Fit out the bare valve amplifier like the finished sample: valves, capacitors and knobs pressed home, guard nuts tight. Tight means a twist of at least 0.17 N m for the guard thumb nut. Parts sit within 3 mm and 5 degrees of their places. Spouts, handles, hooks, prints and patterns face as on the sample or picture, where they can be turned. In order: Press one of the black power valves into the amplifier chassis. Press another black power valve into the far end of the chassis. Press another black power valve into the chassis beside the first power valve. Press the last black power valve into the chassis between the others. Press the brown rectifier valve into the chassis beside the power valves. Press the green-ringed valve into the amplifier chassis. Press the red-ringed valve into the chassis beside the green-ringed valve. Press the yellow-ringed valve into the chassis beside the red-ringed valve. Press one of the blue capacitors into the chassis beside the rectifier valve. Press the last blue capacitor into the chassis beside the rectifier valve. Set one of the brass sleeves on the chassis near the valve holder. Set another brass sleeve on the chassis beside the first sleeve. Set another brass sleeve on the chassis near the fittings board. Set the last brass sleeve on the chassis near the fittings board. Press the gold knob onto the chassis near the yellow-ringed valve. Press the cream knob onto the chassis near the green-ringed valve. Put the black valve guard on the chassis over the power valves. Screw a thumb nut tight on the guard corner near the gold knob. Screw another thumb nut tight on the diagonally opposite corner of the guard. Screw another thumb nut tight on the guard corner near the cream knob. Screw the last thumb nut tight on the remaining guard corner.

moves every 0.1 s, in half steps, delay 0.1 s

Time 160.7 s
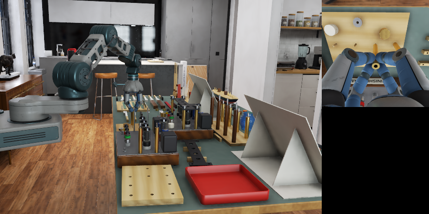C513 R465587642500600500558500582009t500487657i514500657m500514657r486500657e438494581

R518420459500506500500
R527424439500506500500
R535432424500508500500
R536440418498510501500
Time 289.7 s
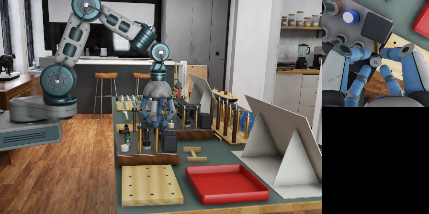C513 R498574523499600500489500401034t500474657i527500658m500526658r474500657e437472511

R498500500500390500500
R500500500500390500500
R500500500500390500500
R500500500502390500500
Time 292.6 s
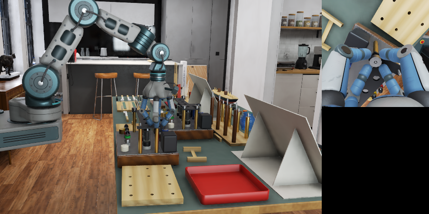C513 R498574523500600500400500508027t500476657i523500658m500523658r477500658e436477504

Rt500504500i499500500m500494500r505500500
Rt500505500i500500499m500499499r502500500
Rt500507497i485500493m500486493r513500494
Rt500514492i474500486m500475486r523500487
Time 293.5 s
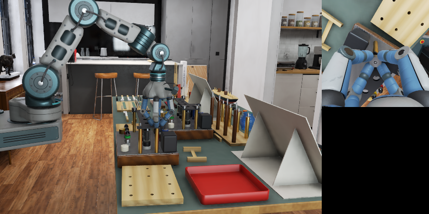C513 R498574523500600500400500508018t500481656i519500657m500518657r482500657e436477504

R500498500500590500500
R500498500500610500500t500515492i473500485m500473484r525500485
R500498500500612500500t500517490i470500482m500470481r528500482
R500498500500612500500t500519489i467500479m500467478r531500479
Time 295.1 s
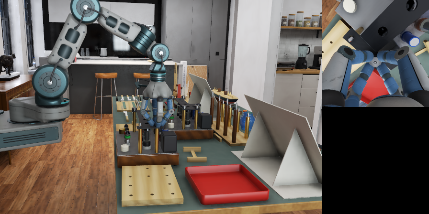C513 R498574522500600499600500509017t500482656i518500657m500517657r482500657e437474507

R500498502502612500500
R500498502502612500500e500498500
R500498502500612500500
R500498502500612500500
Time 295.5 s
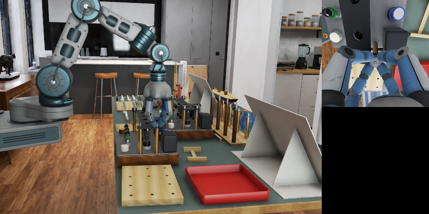C513 R498574522500600500575500434017t500482656i518500657m500517657r482500657e437473508

R500498502500606500500
R500498502500568500500
R500498502500528500500
hold
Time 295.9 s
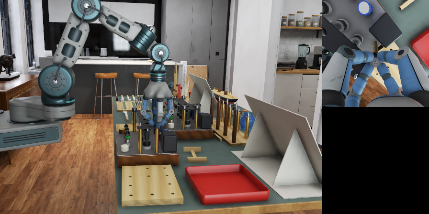C513 R498574522500600500517500401017t500482656i518500657m500518657r482500657e437472510

hold
Rt500514493i475501485m500473484r526501484
Rt500505498i491500496m500490496r509500496
Rt500499500i501500500m500501500r499500500
Rt500497500i503500500m500503500r497500500
Rt500495499i505500499m500504499r496500499
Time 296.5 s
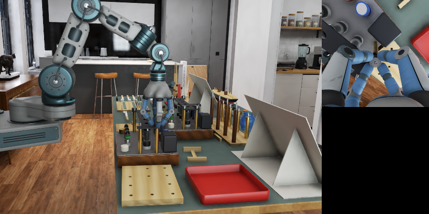C513 R498574523500600500514500401021t500481656i520500658m500520658r480500658e437472510

Rt500492501i508500500m500507499r493500500
Rt500495501i506500500m500507499r494500500
Rm500504500
Rt500499501m500501500r499500500
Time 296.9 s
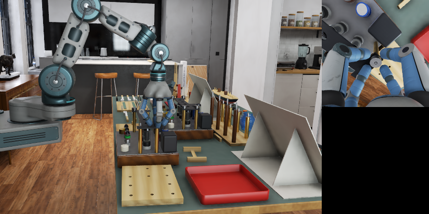C513 R498574523500600500514500401035t500474657i526500657m500527657r474500657e437472510

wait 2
R500476502t500499500i501500500m500501500r499500500
R498454510500498500500
R493450537500492500500
R488462567500486500500
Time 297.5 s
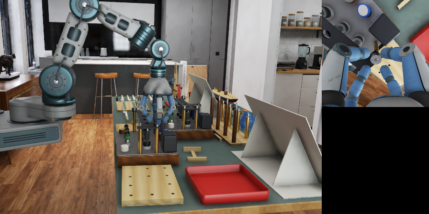C513 R498569523500600500514500401037t500472657i528500657m500528657r472500657e435471510

R484478593500482500500e495498528
R482492603500478500500
R481500604500478502500
R482504609500478500500
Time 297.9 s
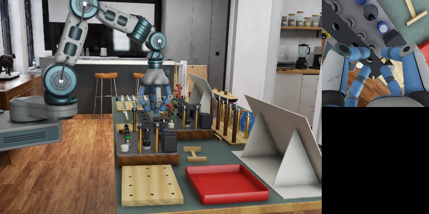C513 R495564541500600500527500404038t500472657i528500657m500528657r472500657e433470516

R480506610502478500500
R478506608502478500500
R481506606500478500500
R482506609500478500500
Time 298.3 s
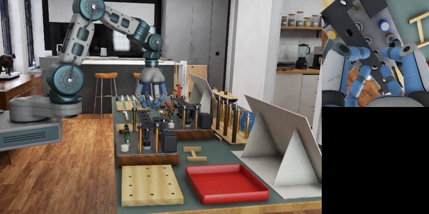C513 R491565564500600500542500409038t500472657i528500657m500528657r472500657e436471527

R480504608502478500500
R481504606502478500500
R481504606500478500500
R481506606500476498500e511522566
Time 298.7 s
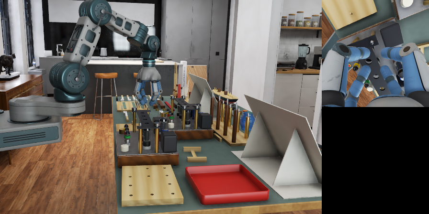C513 R487566587499600500556500417038t500472657i528500657m500528657r472500657e438474541

R481506606500478498500
R481504606502478500500
R480506608502478500500
R481510606500478500500
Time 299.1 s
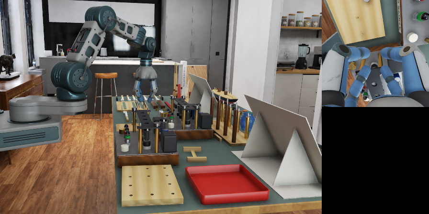C513 R483567610500600500569500428038t500472657i528500657m500528657r472500657e441479556

R482522603500478498500
R483538597502480499500
R487562581502484499500
R489582561502488500500
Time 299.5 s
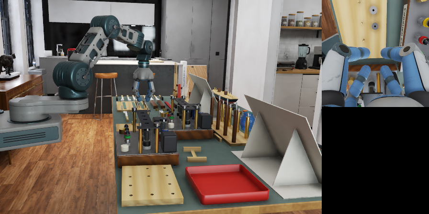C513 R479572632500600500580500440038t500472657i528500657m500528657r472500657e442486574

R495596538500492500500e513554542
R498600518500496498500
R499588504502498499500
R500568498
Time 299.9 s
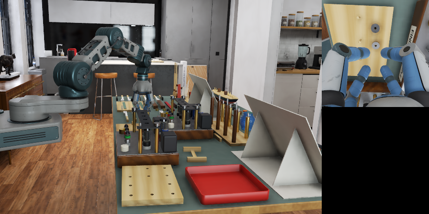C513 R477591641500600499584500445038t500472657i528500657m500528657r472500657e444497584

R500538498
hold
R500500498
hold
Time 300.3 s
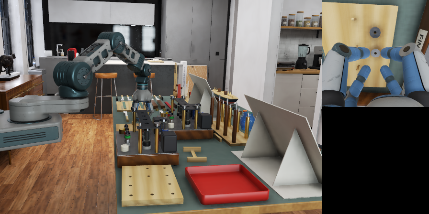C513 R477600641500600500584500445038t500472657i528500657m500528657r472500657e445501586

hold
hold
R500524500
R500548500
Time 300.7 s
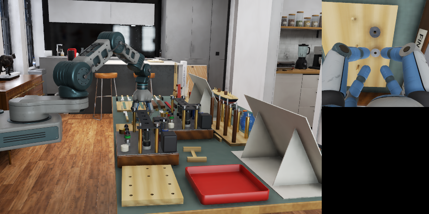C513 R477601641500600500584500445038t500472657i528500657m500528657r472500657e445501586

R500554500
R500542500
R500524498
hold
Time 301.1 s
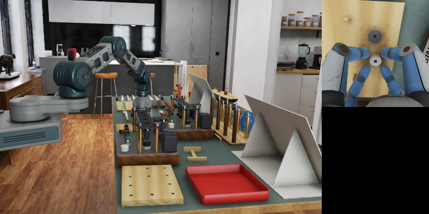C513 R477611641500600500584500445038t500472657i528500657m500528657r472500657e446506589

hold
hold
R500500500t500505500i496500500m500495500r505500500
hold
Rt500505500i496500500m500495500
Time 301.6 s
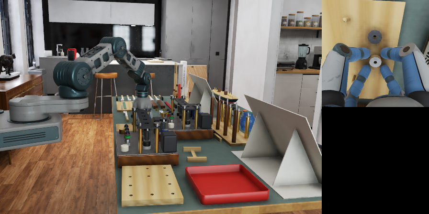C513 R477611641500600500584500445033t500475657i526500657m500526657r474500657e447506589

Rt500505500i496500500m500495500r505500500
Rt500505500i496500500m500495500r505500500
Rt500505500i496500500m500495500r505500500
Rt500499500i496500500m500499500r505500500
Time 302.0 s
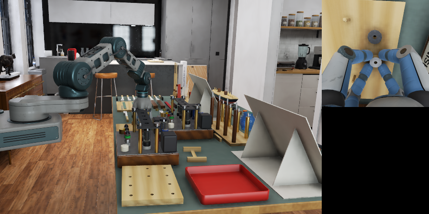C513 R477611641500600500584500445022t500480658i522500657m500521658r479500657e447506589

Rt500501499i499500499m500498499r501500499
Rt500510495i487500494m500485493r514500493
Rt500519490i475500485m500473484r526500484
Rt500523486i467500478m500466477r534500477
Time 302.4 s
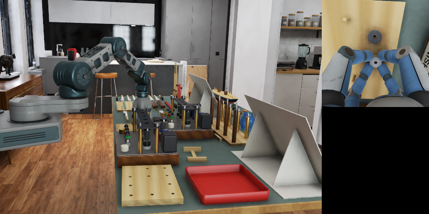C513 R477611641500600500584500445019t500482657i520500657m500519657r482500657e447506589

Rt500522487i468500479r532500478
hold
Rt500521488
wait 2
R500472500
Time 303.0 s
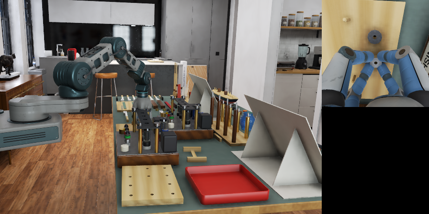C513 R477611641500600500584500445017t500483656i519500656m500519657r483500656e447506589

R500440500
R500412500
R500398498498498500500
R501392494498496500500
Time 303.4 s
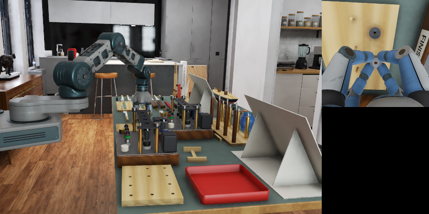C513 R477600641500600500584500445017t500483656i519500656m500519657r483500656e445500586

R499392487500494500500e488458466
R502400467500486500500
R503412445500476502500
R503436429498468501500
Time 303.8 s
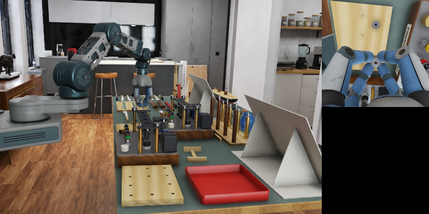C513 R477578638501600501587500450017t500483656i519500656m500519657r483500656e442490578

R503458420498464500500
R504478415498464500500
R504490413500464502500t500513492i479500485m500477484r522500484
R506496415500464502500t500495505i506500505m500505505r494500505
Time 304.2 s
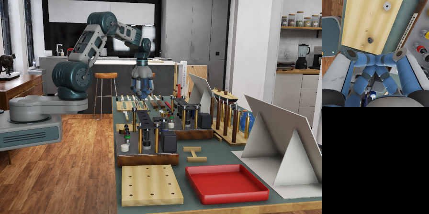C513 R478568621501600500596499473001t500490653i509500652m500510652r491500652e440481564

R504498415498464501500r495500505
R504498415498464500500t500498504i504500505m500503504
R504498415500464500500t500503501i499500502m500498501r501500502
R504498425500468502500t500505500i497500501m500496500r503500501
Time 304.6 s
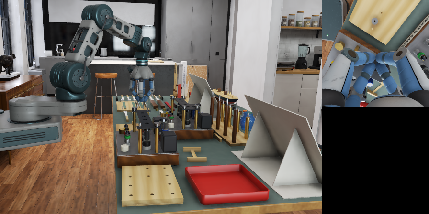C513 R479567603501600500600499500010t500486657i515500657m500514657r486500657e438476549

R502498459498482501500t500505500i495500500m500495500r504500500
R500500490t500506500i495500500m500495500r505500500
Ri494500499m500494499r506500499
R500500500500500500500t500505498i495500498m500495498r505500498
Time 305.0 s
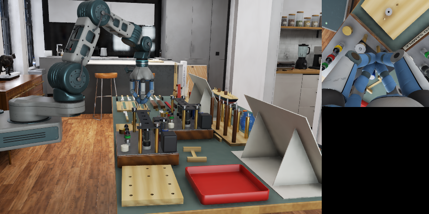C513 R479567593500600500599500515003t500490659i512500659m500511658r488500658e436474542

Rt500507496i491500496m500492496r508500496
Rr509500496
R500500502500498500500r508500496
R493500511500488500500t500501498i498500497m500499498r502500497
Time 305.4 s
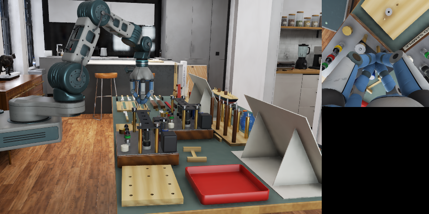C513 R479567593500600500599500515001t500491659i512500659m500510658r488500659e436474542

R489500522500476500500t500489499i509500499m500510499r491500499
R484508531500468500500t500481500i516500499m500517499r484500499
R484516533500466500500t500484500r485500500
R482522533500464500500
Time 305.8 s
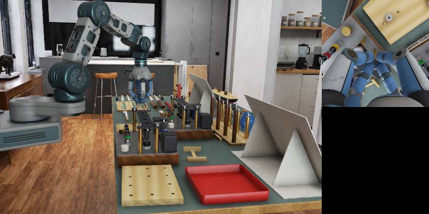C513 R477567597500600500596500530019t500481658i519500658m500518657r481500658e436475545

R482524533500464500500t500498499r496500500
R482526533500464500500
R484528533500464500500
R483532535500464500500
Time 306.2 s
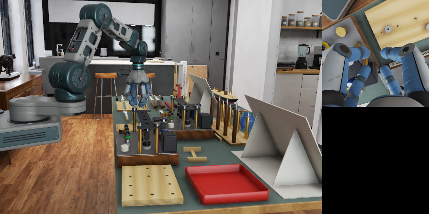C513 R473572604500600500584500554036t500472657i528500658m500527657r472500658e437477550

R482536533500464500500
R482542533500464500500
R484552531502466500500
R486570532502468500500
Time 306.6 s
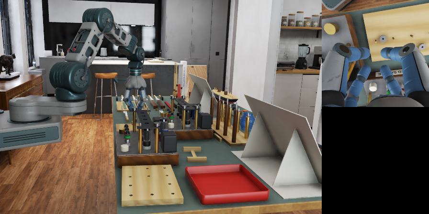C513 R470580611500600499567501574037t500472657i528500658m500528657r472500658e437480558

R488582526500470500500
R490576518500480500500
R494560507500490498500
R498534500
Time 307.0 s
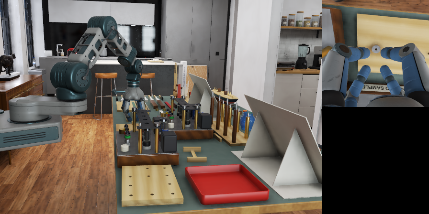C513 R467596617500600499550501586037t500472657i528500658m500528657r472500658e440487567

R500512500502500500500
R500500500
hold
R500502500
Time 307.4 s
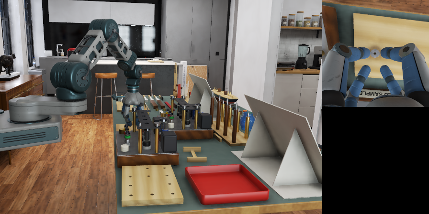C513 R467600617500600500549500587037t500472657i528500658m500528657r472500658e441489568

R502524500
R504546499e511528513
R504550499e511530513
R500542498e509524514
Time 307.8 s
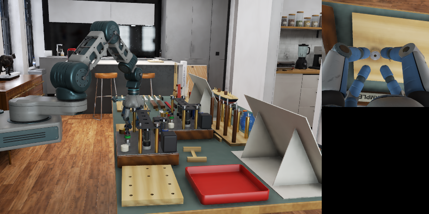C513 R467605617500600500549500587037t500472657i528500658m500528657r472500658e442492570

R500524502e504512509
Re500504500
R500500500
hold
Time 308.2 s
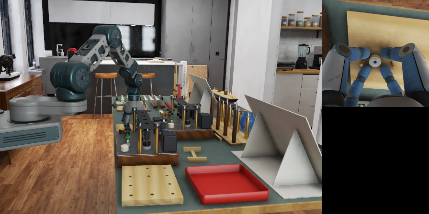C513 R467611617500600500549500587037t500472657i528500658m500528657r472500658e443495572

hold
hold
Rt500505500i494500500m500495500r506500500
hold
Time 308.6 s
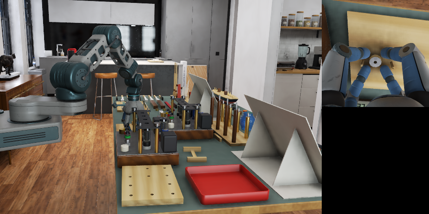C513 R467611617500600500549500587036t500473657i528500658m500528657r472500658e443495572

Rt500505500i494500500m500495500r506500500
Rt500505500i494500500m500495500r506500500
Rt500505500i494500500m500495500r506500500
Rt500505500i494500500m500495500r506500500
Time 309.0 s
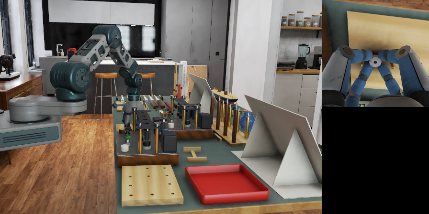C513 R467611617500600500549500587023t500479657i520500658m500521657r480500658e443495572

Rt500499500i499500499m500495500r501500499
Rt500508496i486500493m500488494r514500493
Rt500517490i473500484m500476485r527500484
Rt500524486i464500476m500467477r536500476
hold
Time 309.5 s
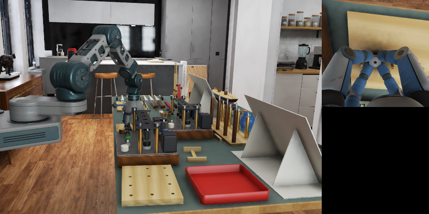C513 R467611617500600500549500587017t500482657i518500658m500518657r482500658e443495572

Rt500522487
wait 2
R500470500
R500440500
R500412498
